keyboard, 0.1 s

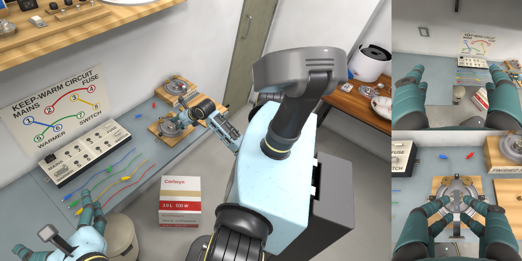R -14 878 835, -48 78 41, 66 0 75, 22, tips 19 -19 131, 19 19 131, -19 13 129, -19 -13 129. L -208 489 182, -62 46 63, 66 -12 74, 112, tips 19 66 131, 19 -66 131, -19 -66 131, -19 66 131. Base. Camera 976, 6 75 66, 100 -8 0

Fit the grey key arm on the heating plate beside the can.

-
